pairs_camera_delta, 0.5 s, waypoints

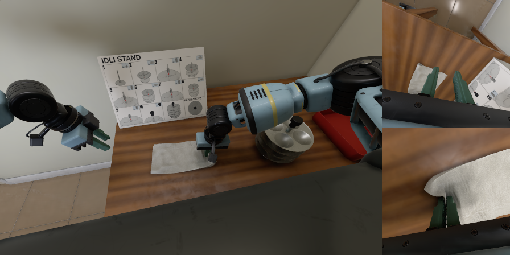R 69 105 606, -6 60 80, -99 4 -10, 4. L -280 48 486, 24 50 84, -35 -76 55, 30. Base. Camera 562, 0 -60 -80

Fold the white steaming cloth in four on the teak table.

R: position x=-3 y=-3 z=-5 rotation rx=-0.1 ry=+0.0 rz=+0.0 grip=+2 | L: position x=+0 y=+0 z=+1 | base forward=+0 left=+0 turn_left=+0.0
